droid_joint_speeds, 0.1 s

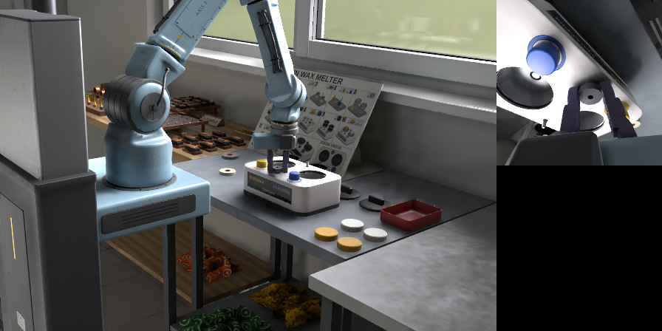R joints -6 37 -25 134 47 22 53, 414 -90 95, 1 0 -100, -83 56 0, 26. Torso joints 510. Base. Camera -598 -1191 556, 61 74 -29, 78 -63 2

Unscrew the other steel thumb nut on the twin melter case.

[0.36, -0.09, 0.55, 0.02, -0.74, -0.31, -1.30, 0.75, 0.000, 0.000, 0.000, 0.00]
